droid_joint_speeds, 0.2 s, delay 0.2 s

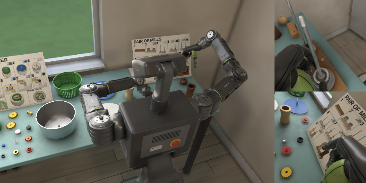R joints 87 70 -70 70 118 -87 -37, 480 -418 219, -18 18 -97, 71 70 0, 72, tips 15 -12 123, 16 106 124, 6 44 74, -10 40 66, -21 39 59. L joints 74 3 -93 82 112 -59 -24, 302 -158 36, -42 7 -90, 17 99 0, 16, tips 18 -24 107, 18 -67 108, 6 -44 66, -10 -42 59, -21 -40 53. Torso joints 371. Base. Camera -543 343 1079, 68 -30 -67, -35 -94 6

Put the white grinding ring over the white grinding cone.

[0.00, 0.00, 0.00, 0.01, 0.00, 0.00, 0.00, 0.25, 0.000, 0.000, 0.000, 0.000, 0.000, 0.000, 0.000, 0.000, 0.000, 0.000, 0.000, 0.000, 0.000, 0.000, 0.000, 0.00, 0.00, 0.00, 0.00, 0.00, 0.00, 0.00, 0.99, 0.000, 0.000, 0.000, 0.000, 0.000, 0.000, 0.000, 0.000, 0.000, 0.000, 0.000, -0.005, 0.000, -0.001, -0.006, 0.000, 0.000, 0.000, 0.00]
